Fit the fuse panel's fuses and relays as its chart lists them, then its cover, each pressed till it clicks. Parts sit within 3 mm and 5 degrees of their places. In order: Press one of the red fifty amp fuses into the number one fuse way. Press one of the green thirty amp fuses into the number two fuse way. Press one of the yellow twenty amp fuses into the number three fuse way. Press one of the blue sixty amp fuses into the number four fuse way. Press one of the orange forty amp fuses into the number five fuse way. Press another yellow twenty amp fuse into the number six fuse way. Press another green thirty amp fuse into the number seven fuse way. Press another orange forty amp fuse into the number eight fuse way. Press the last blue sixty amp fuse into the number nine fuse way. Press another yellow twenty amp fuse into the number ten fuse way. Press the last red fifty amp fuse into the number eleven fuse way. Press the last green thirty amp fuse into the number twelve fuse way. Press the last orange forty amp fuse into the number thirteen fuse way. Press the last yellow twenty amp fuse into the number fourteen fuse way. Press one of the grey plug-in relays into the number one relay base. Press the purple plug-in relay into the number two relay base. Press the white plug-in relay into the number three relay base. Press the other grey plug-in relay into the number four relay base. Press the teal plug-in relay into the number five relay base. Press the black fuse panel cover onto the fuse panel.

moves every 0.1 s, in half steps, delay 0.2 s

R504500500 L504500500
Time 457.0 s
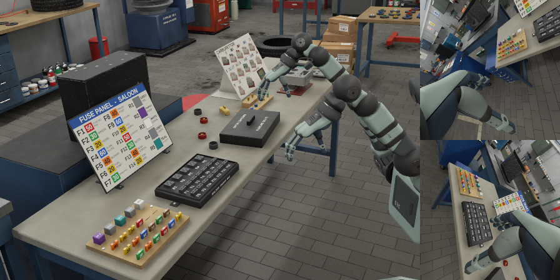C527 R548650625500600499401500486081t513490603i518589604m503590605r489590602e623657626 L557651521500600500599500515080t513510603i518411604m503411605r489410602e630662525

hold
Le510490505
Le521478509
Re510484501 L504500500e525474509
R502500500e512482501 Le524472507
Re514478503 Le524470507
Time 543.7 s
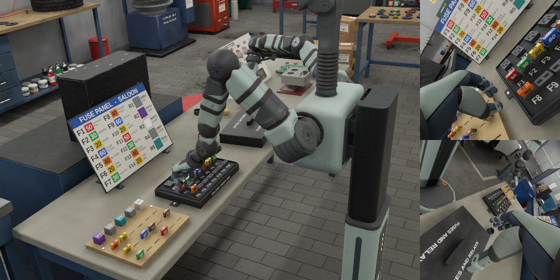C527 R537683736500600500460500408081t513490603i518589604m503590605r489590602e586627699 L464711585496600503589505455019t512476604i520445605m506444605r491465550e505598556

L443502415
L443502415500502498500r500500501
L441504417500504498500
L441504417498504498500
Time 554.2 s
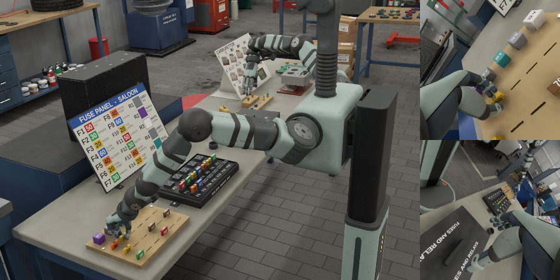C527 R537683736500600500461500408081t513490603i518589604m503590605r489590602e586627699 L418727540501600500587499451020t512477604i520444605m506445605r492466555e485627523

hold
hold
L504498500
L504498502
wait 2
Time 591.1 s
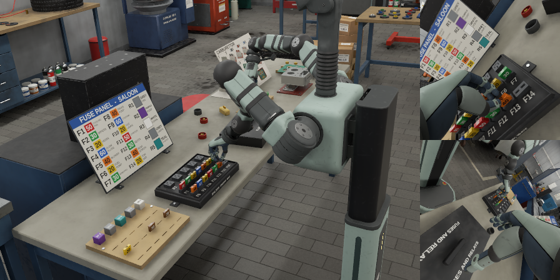C527 R537683736500600500461500408081t513490603i518589604m503590605r489590602e586627699 L495714637494600503588506452005t513469603i520452605m505452605r492463547e509615587

L440496405t500506501i500495500r500501504
L440500405498500498500m500497500r500501504e448500399
L442500407i500499500r500501504
L442500405r500501503
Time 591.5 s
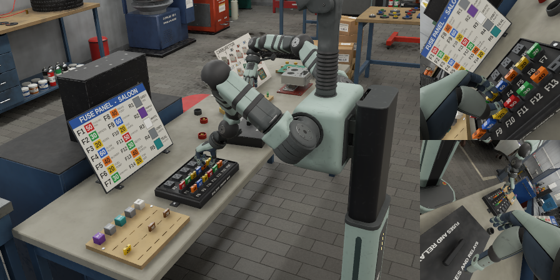C527 R537683736500600500461500408081t513490603i518589604m503590605r489590602e586627699 L483711618495600503588505452018t512476604i520445605m505445605r492465551e500609570

L442500405500502500500r500501502
L442500405500502498500
L442500405
L440500405
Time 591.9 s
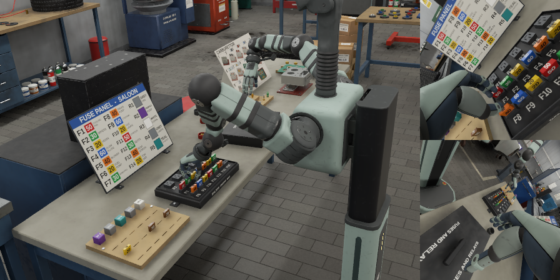C527 R537683736500600500460500408081t513490603i518589604m503590605r489590602e586627699 L470711598496600502587504451020t512477604i520444605m505444605r492466555e492610544

L440500405498500498500e513536383
L442500405
L442502405
L442500407
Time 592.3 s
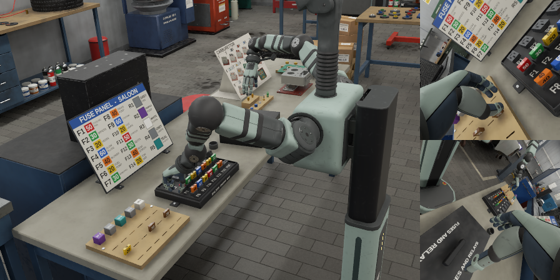C527 R537683736500600500461500408081t513490603i518589604m503590605r489590602e586627699 L457712578498600501587502451020t512477604i520444605m505444605r492466555e493616517

L442500405
L442500405498500498500
L442500407e522532459
L442500407
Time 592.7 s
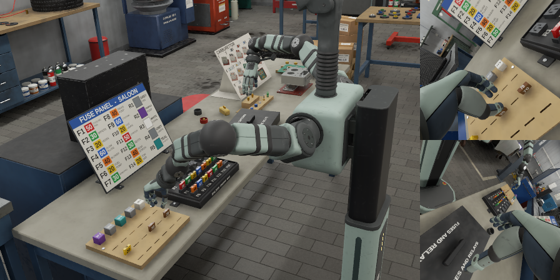C527 R537683736500600500461500408081t513490603i518589604m503590605r489590602e586627699 L444712557498600501587502451020t512477604i520445605m505444605r492466555e500625497

L442500407
L442498407498500500500
L447504411498500498500
L460534434
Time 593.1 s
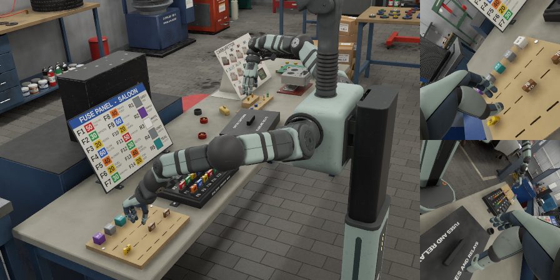C527 R537683736500600500460500408081t513490603i518589604m503590605r489590602e586627699 L431713538499600501587501451020t512477604i520445605m505444605r492466555e504631489

L476562461500500500500
L491566481
L500550494
L504524500
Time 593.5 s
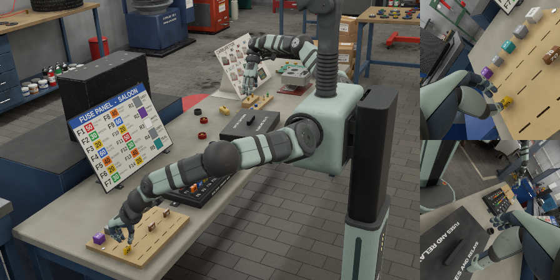C527 R537683736500600500460500408081t513490603i518589604m503590605r489590602e586627699 L424720526501600500587500451020t512477604i520445605m505444605r492466555e501635491

hold
hold
hold
hold
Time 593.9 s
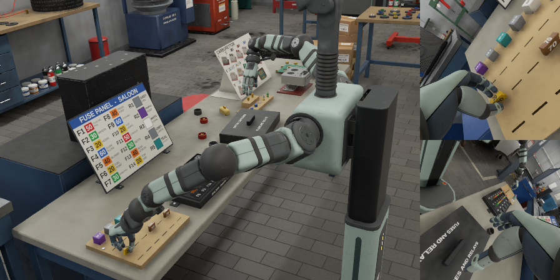C527 R537683736500600500461500408081t513490603i518589604m503590605r489590602e586627699 L423727525500600500587500451020t512477604i520445605m505444605r492466555e499638492

hold
L504498502
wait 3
L504500500t500497500i500504500m500503500
L506502502t500495500i500505500m500504500
Li500505500m500504500
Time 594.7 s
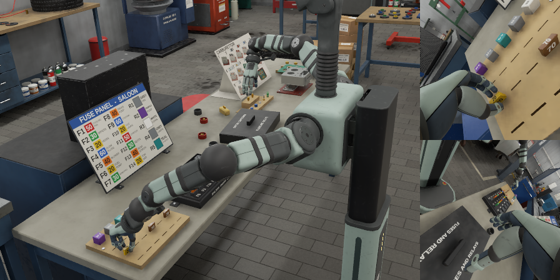C527 R537683736500600500461500408081t513490603i518589604m503590605r489590602e586627699 L423727525500600500587500451020t512477604i520445605m505444605r492466555e499638492

Lt500496500i500506500m500505500
Lt500496500i500505500m500504500
Lt500496500i500506500m500505500
L502496500t500496500i500506500m500505500
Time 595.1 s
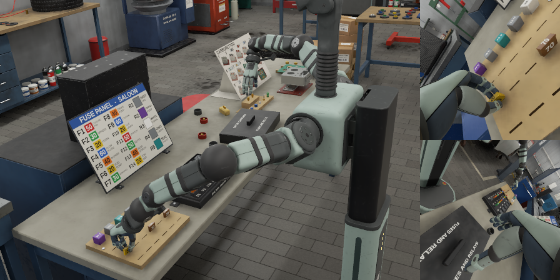C527 R537683736500600500461500408081t513490603i518589604m503590605r489590602e586627699 L424727525500600500587500451010t513472604i520450606m505449605r492466555e499638491

L502490500t500501500i500501499m500503500
L504472498t501493498i499504498m500502499
L504450498t502486495i498506497m500504497r500500498e513486489
L506424504t502480492i498508496m500506496
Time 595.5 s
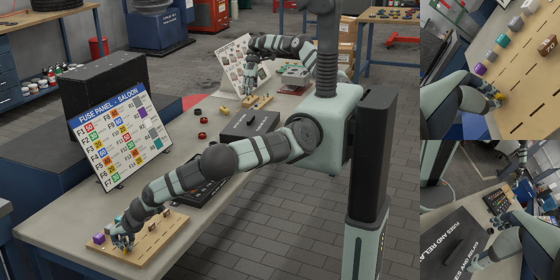C527 R537683736500600500461500408081t513490603i518589604m503590605r489590602e586627699 L424727526500600500587500451005t512471605i521454606m505453606r492466555e499638491

L513408515t502482493r500500497
L533428544i498509496m499507496
L550460573t502484494r500500498
L559482589500500502500r500500498
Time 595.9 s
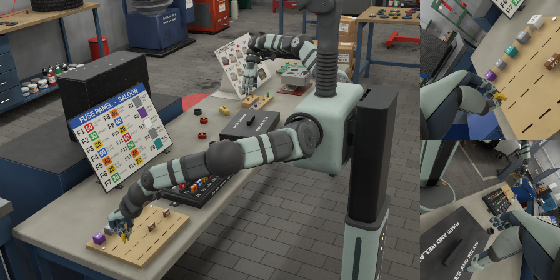C527 R537683736500600500461500408081t513490603i518589604m503590605r489590602e586627699 L425712527500600500587500451002t513469604i520454605m505453605r492466553e504633489

L562492593e493482516
L562498593r500500498e482484527
L561500591
L562498593502498502500r500499498
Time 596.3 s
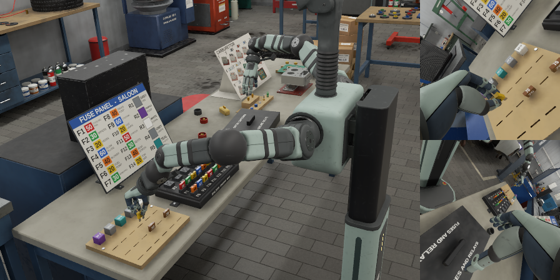C527 R537683736500600500461500408081t513490603i518589604m503590605r489590602e586627699 L436707545499600500587501451002t512469604i521454605m504453605r492466550e505627490

L562498595
L562498595
L562498593
L562498593r500499499
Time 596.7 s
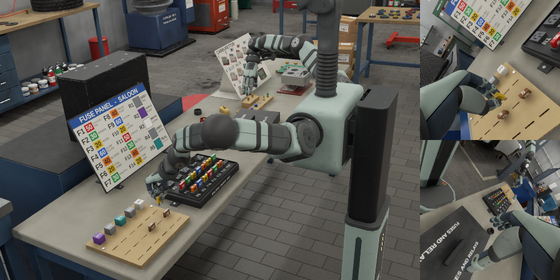C527 R537683736500600500461500408081t513490603i518589604m503590605r489590602e586627699 L449707565498600501588502452002t512469604i521454605m504453605r492465548e500620501

L562498593502500502500
L561498591e487472621
L561498591e497476626
L561498591502498500500e510480630
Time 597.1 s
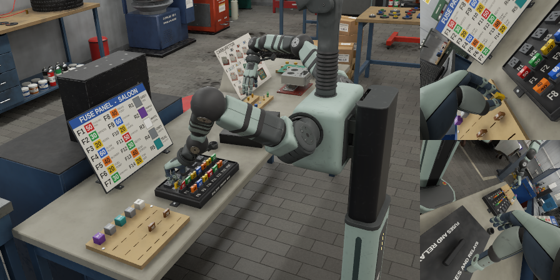C527 R537683736500600500461500408081t513490603i518589604m503590605r489590602e586627699 L462706586497600501588503452002t512469604i521454605m504453605r492464547e494610523

L561498591502498502500e518488629
L559498591e527494621
L559498591e537500614
L561498591e544504606
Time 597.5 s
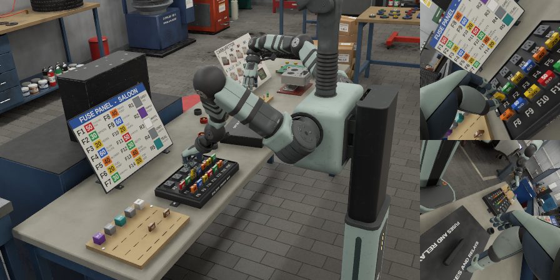C527 R537683736500600500460500408081t513490603i518589604m503590605r489590602e586627699 L475706606496600502588504452002t512469604i521454605m504453605r492464547e496606551

L559496591502498502500e546510597
L559496591e547516589
L559500589e549520581
L555512581500500502500e547530577
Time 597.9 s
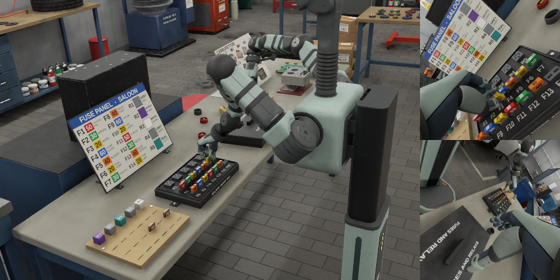C527 R537683736500600500461500408081t513490603i518589604m503590605r489590602e586627699 L488706627495600502588505453002t512469604i521454605m504453605r492464547e505606574

L546526569e530546568
L529540542e499558546
L511546513502500500500e482558527
L502530498e485536513
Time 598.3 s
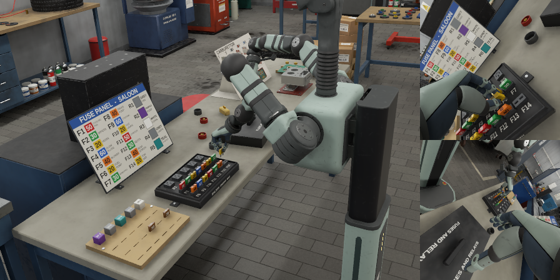C527 R537683736500600500461500408081t513490603i518589604m503590605r489590602e586627699 L500709645494600502588506453002t512469604i521454605m504453605r492464547e515612590

L500508496
hold
L502498498
hold
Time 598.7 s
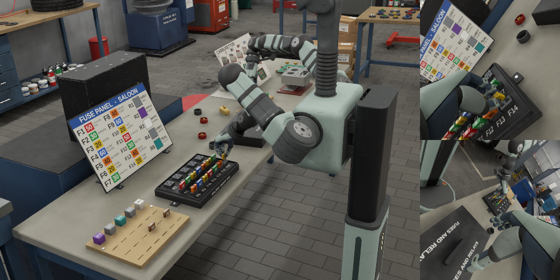C527 R537683736500600500461500408081t513490603i518589604m503590605r489590602e586626699 L501715647495600502588506454002t512469604i521454605m504453605r492464547e512619593

hold
L498500496
L498500494
hold
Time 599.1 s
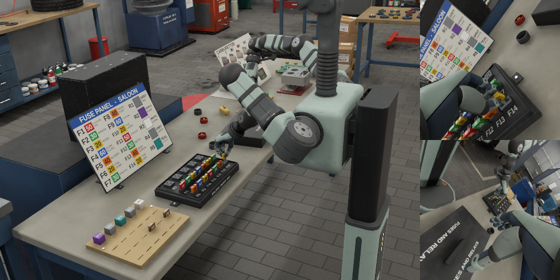C527 R537683736500600500460500408081t513490603i518589604m503590605r489590602e586627699 L501715647494600502588506454002t512469604i521454605m504453605r492464547e512619593

hold
hold
L500500498496496500500
L500502498494490498500e496518508
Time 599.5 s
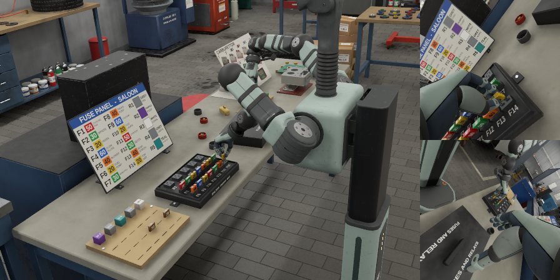C527 R537683736500600500461500408081t513490603i518589604m503590605r489590602e586627699 L501716647494600502588506454002t512469604i521454605m504453605r492464547e512619593

L502506498
L500510498e490522505
L500512496e490522505
L500514496i497510497
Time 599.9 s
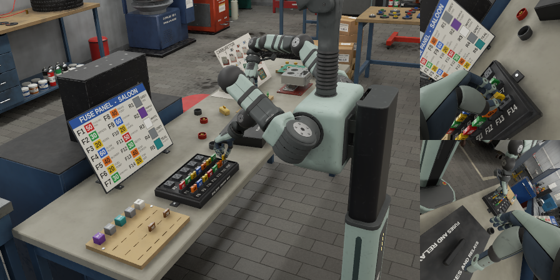C527 R537683736500600500461500408081t513490603i518589604m503590605r489590602e586627699 L501717647495600499590504457002t512469604i521454605m504453605r492464547e512622594

L502510498
hold
hold
hold
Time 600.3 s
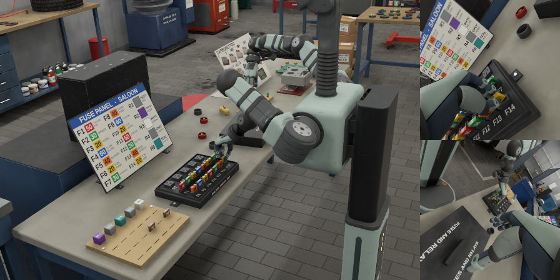C527 R537683736500600500461500408081t513490603i518589604m503590605r489590602e586627699 L501719647495600500590504457002t512469604i520455606m504453604r492464547e510624595

L502512494t503478491i497512495m500509496
L502520494t506465479i495520489m500516491r500500501
L502524494t509456465i494526483m499522485
L500526494t509456465i494527483r499500500
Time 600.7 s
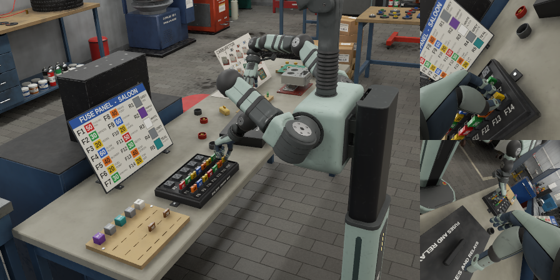C527 R537683736500600500460500408081t513490603i518589604m503590605r489590602e586627699 L501719647495600500590505457002t512468604i519455606m504453604r492464547e510625595

Lm499522485
Li493526484
hold
hold
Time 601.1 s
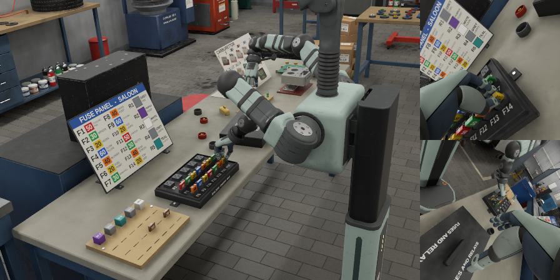C527 R538683736500600500461500408081t513490603i518589604m503590605r489590602e586627699 L501721647494600500590505458000t512467603i520455605m505454604r491464548e510626596

L502508496t506464477i495520489m499517490
L502500496t502486495i498507497m500506497
L502498496t500501500i499500500m500501500
L502492494i500499500m500500499
L500474494m500499500
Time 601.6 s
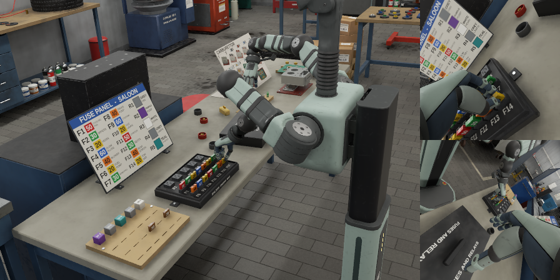C527 R537684736500600500461500408081t513490603i518589604m503590605r489590602e585627699 L501720647495600500590504457002t512469604i520454606m505453604r491464548e510626595

L493454488t500500499i500500499
L468452466t500501499i500498499m500498499
L441468443500502498500t500506500i500492500m500494500r500501502
L424484430t500509501i500489501m500490501r500501504
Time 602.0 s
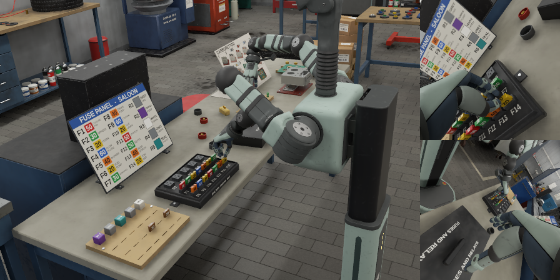C527 R537683736500600500461500408081t513490603i518589604m503590605r489590602e586626699 L499714645495600500590504457005t512470604i520454605m505452605r491464548e510622593

L417496425500502498500t500511501i500488500m500488501r501502505
L420500427t500511501i500489500m500487501r501501505e443500413
L420500427500502500500t500509500i500491499m500490500r501500504
L420500427500502498500i500494500m500495500
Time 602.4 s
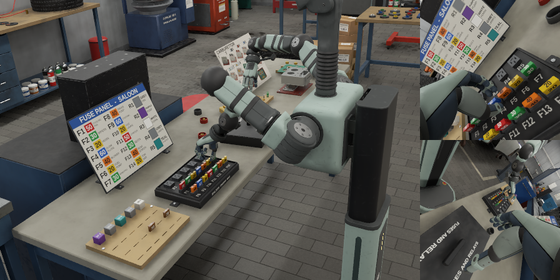C527 R537683736500600500461500408081t513490603i518589604m503590605r489590602e586627699 L482711630496600499590503456026t512480604i520441605m505440605r491466552e499616577

L419498425500502498500m500499500
L419498425502502500500
L420500427502502500500
L418500427500502498500e483522411
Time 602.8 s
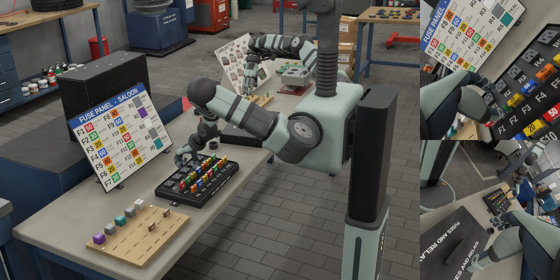C527 R537683736500600500461500408081t513490603i518589604m503590605r489590602e586627699 L465711615497600499589502455040t512487604i520434605m505434605r492466555e490617556

L417498425500502498500
L419500425
L420500427500504500500
L420500427
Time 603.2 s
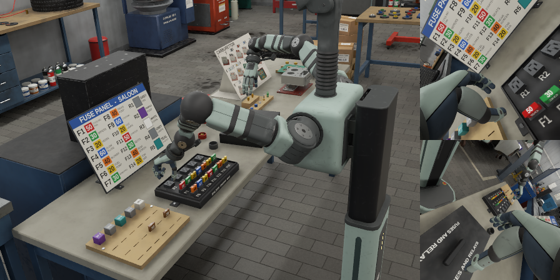C527 R537683736500600500461500408081t513490603i518589604m503590605r489590602e586627699 L447712599499600500589501454040t512487604i520434605m505434605r492466555e486620537

L420500427500502498500
L420500427500502498500
L424506430
L443534447502502500500
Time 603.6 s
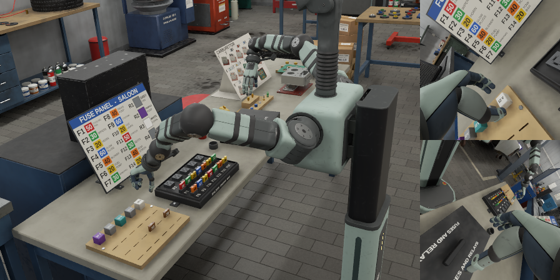C527 R537683736500600500461500408081t513490603i518589604m503590605r489590602e586627699 L429712583500600500588500452040t512487604i520434605m505434605r492466555e486624525

L466560468
L485564485
L498550496e488536509
L504526500
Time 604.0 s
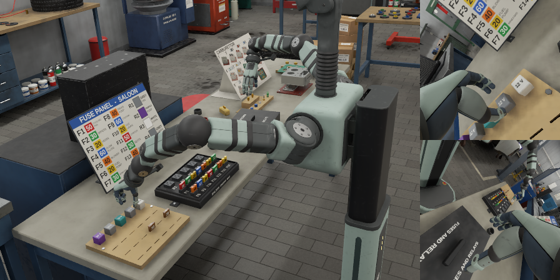C527 R537683736500600500460500408081t513490603i518589604m503590605r489590602e586627699 L418721574501600500587500451040t512487604i520434605m505434605r492466555e484631522

hold
hold
hold
hold
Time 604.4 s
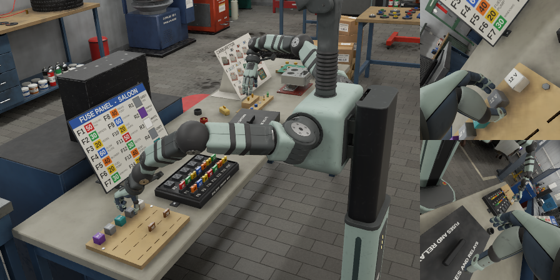C527 R537683736500600500461500408081t513490603i518589604m503590605r489590602e586627699 L418726574500600500587500451040t512487604i520434605m505434605r492466555e483636523

hold
hold
L502498500
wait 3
L502502498t501496500i500504500m500504500
Lt501495500i500505500m500505500
L502502498i500505500m500505500
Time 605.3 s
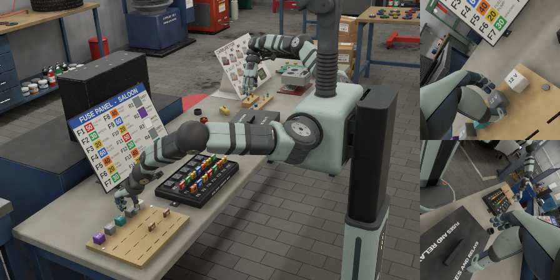C527 R537683736500600500461500408081t513490603i518589604m503590605r489590602e586627699 L418726574500600500587500451040t512487604i520434605m505434605r492466555e483636523

Lt500496500i500505500m500505500
Lt500497500i500505500m500505500
Lt500497500i500505500m500505500
L502496500t500497500i500505500m500505500
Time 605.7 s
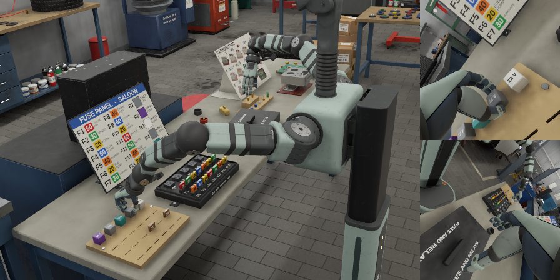C527 R537683736500600500461500408081t513490603i518589604m503590605r489590602e586627699 L418727574500600500587500451030t513482604i520440605m505440605r492466555e482636523

L502490498t500499500i500501500m500501500
L502472498t501491498i499504499m500504498r500500499
L504452500t501482495i499507497m499507496r500500497
L510426505t502477493i499510497m499510496
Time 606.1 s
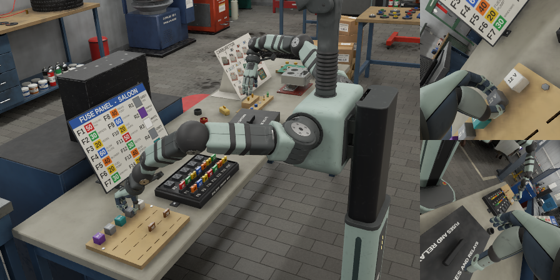C527 R537683736500600500461500408081t513490603i518589604m503590605r489590602e586627699 L418726574500600500587500451025t513482605i520444606m505444606r492466555e483636523

L517412517i499510497
L539432544t502478493i499511497m500510496r499500498
L558466571m500511496r499500498
L567488584r500500498e497482544
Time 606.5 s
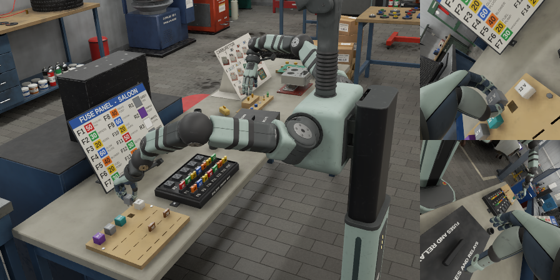C527 R537683736500600500461500408081t513490603i518589604m503590605r489590602e586627699 L419712575500600501587500451023t513479604i520444605m505444605r492466552e486627521

L569494586500500502500e495486552
L571496586r500499498e496486560
L571498584
L567508580
